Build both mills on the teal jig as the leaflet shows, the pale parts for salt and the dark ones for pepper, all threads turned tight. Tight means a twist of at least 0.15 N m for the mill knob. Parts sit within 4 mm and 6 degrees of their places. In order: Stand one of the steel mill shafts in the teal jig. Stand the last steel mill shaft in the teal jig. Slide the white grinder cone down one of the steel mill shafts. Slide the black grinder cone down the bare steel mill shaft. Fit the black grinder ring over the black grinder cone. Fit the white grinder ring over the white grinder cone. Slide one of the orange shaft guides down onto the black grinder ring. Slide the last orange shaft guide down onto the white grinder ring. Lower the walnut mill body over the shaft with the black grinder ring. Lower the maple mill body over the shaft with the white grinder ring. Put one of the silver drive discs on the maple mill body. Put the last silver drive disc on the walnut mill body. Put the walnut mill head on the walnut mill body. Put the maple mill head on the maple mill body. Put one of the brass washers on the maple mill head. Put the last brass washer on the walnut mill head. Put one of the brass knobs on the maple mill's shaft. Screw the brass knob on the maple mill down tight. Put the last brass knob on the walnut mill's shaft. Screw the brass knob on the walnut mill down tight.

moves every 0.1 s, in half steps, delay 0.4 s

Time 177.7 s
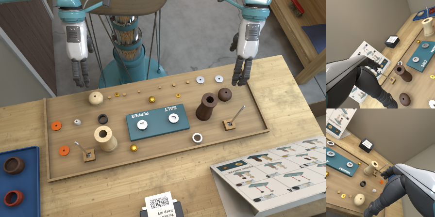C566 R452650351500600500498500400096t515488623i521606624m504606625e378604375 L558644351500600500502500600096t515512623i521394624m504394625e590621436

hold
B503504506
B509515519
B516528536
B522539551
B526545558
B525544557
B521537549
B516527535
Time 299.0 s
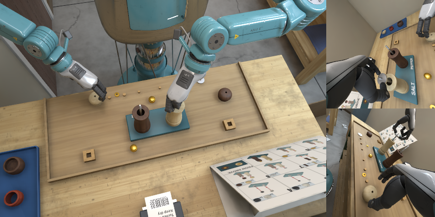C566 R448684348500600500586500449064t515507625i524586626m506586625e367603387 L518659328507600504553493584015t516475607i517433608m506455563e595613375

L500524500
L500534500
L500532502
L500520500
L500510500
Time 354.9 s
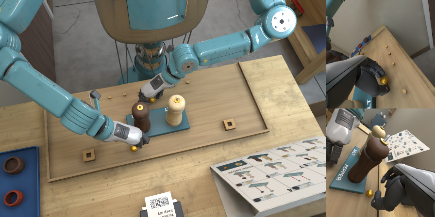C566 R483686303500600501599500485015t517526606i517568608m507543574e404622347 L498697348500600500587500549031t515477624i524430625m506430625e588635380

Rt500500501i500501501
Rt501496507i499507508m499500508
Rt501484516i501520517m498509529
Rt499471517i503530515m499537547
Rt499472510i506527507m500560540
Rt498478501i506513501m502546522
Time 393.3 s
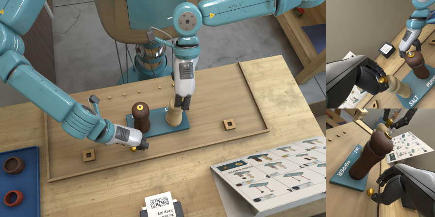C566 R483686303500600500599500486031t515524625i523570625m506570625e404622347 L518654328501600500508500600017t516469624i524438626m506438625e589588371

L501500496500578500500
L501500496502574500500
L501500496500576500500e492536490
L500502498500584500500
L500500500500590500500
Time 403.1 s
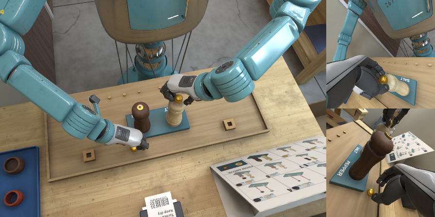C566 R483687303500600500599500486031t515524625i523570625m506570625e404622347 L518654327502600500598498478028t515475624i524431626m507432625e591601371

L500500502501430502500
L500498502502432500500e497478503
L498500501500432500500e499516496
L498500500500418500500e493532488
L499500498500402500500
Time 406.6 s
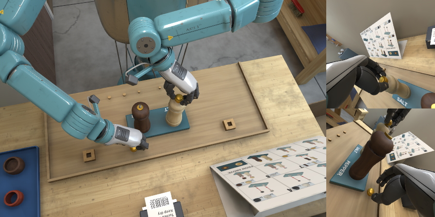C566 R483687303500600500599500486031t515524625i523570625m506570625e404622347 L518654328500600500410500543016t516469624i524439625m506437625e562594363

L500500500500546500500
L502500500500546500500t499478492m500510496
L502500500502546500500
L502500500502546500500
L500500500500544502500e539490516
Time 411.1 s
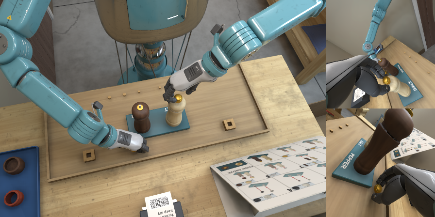C566 R483697303499600500599501486031t515524625i523570625m506570625e407627347 L520647329500600500592500539032t516476624i524430625m506430625e600590378

L543492508500462500500
L545494509500462498500e522476530
L546494507500462498500e520476529
L544494506502460500500
L543494508502460500500
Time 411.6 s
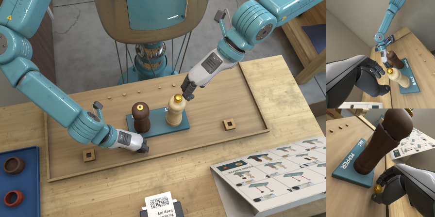C566 R483697303499600500599501486031t515524625i523570625m506570625e407627347 L531644330500600500573500568031t515476624i524430625m507430625e609583386

L545494509500462500500
L545496509500462500500
L546498507500460500500
L544498506500460500500
L543498508500462500500
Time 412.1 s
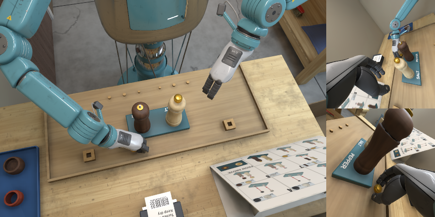C566 R483697303499600500599501486031t515524625i523570625m506570625e407627347 L543642333500600500545500589031t515476624i524430625m507430625e614580394

L545498509500462498500
L546500507500462498500e507494514
L544504506500462500500e504494511
L539506507500466500500
L523506506500478500500
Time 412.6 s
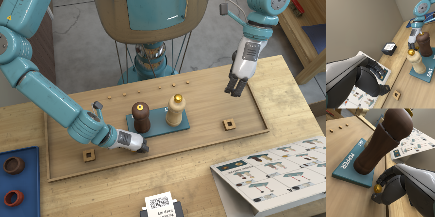C566 R483697303499600500599501486031t515524625i523570625m506570625e407627347 L555641335500600500510500599031t515476624i524430625m507430625e618580400

hold
L500500500
hold
Rt500504499i500498500m500498500
R500500500498498500500t500506499i500496500m500496500
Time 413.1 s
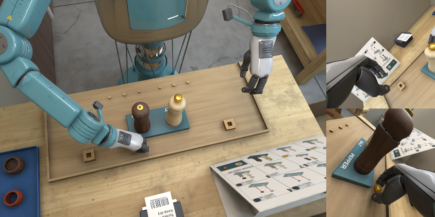C566 R483697303499600500599501486031t515524625i523570625m506570625e407627347 L563642336499600500486500599031t515476624i524430625m507430625e619580402

R500500500499496498500t500505500
R500502500500498498500i500496500m500496500
R500502500500502500500t500503500i500496500m500496500
Rt500504500i500496500m500496500
Rt500499500i500496500m500501500
Rt500506498i500499499m500498499
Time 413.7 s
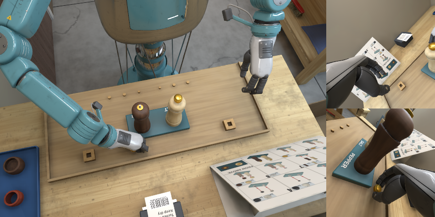C566 R483697303500600500599500488022t515529624i523566625m506566625e407628348 L563642336500600500486500599031t515476624i524430625m507430625e619580402

Rt501512497i499496499m500495498
R500502500t501513496
R500498500t501511497i499496499
R500486500t501511497i500495498m500494498
R500468500i500494498
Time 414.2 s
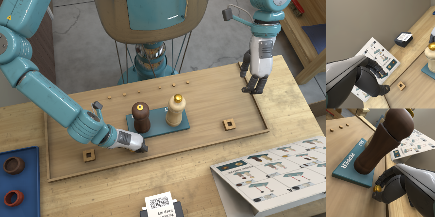C566 R483697303500600500599500487019t515530624i524563625m506564625e407628348 L563642336500600500486500599031t515476624i524430625m507430625e619580402

R500442500
R500420500t501512497m499493498e483458494
R502408500t501513496i498494498m499492497
R500406500t501515496i498493498
R500408500t501515495m500492497
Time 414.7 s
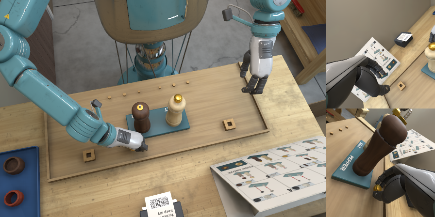C566 R483690303500600499599500487018t515531624i524563625m507565625e405625347 L563642336500600500486500599031t515476624i524430625m507430625e619580402

R500410500
R507420512502496500500
R514430526502488500500e499468494
R526432547500482500500e504468493
R536434564500478500500e506472493
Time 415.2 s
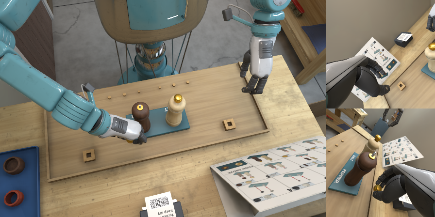C566 R483666303500600499599500487017t515531624i524563625m506564625e401614346 L563642336500600500486500599031t515476624i524430625m507430625e619580402

R536448566500478500500 L500500500
R530468554502484500500
R517486531502490499500
hold
R500500500500500500500
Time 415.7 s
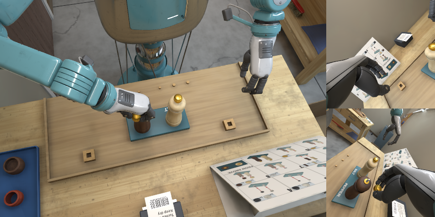C566 R490649316500600499600500502017t515531624i524563625m506564625e402607344 L563642336500600500486500599031t515476624i524430625m507430625e619580402

hold
hold
R493506504
R487512511
R487512511
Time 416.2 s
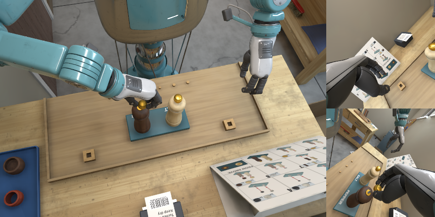C566 R492647320500600500600500506017t515531624i524563625m506564625e403606344 L563642336500600500486500599031t515476624i524430625m507430625e619580402

R492506506
R498502501
R498502501
R500504500
R502504499
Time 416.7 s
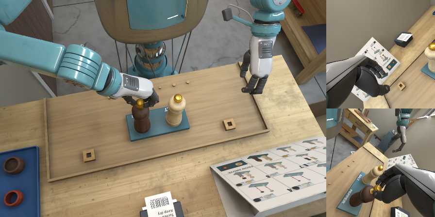C566 R490649322500600500600500506017t515531624i524563625m506564625e401607345 L563642336500600500486500599031t515476624i524430625m507430625e619580402

R504504499
R502504499
R500506500
R500506500
hold
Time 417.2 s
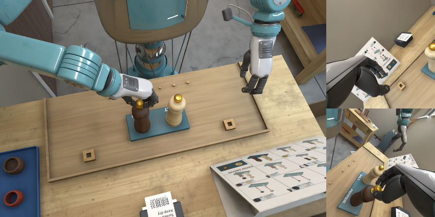C566 R490650322500600500600500507017t515531624i524563625m506564625e401607345 L563642336500600500486500599031t515476624i524430625m507430625e619580402

Rm499491496
hold
hold
R500504500
R500508500
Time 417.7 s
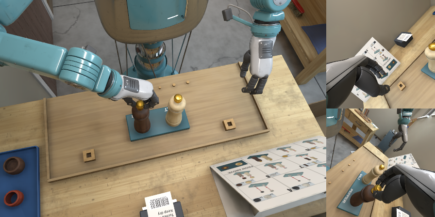C566 R490651322500600500600500506017t515531624i524563625m506564625e401608345 L563642336500600500486500599031t515476624i524430625m507430625e619580402

R500508500
R500508500500504500500
R500504500500528500500
R498502500500554500500
R498502500500576500500
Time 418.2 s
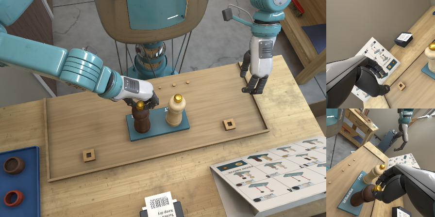C566 R490652322500600500600500506017t515531624i523563625m505564625e401608345 L563642336500600500486500599031t515476624i524430625m507430625e619580402

R498502500500588500500
R498502500500596500500
R500502500500602500500
R500502500500606500500
R500502500500610500500
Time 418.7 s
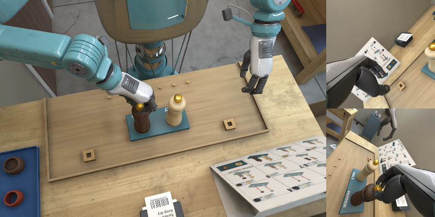C566 R490653322500600500590500456017t515531624i523563625m505564625e397607347 L563642336500600500486500599031t515476624i524430625m507430625e619580402

R500502500500612500500
R500502502500612500500e606496462
R500502502500612500500e605462465
R498502501500612502500e603434473
R500502502501612502500e596418484
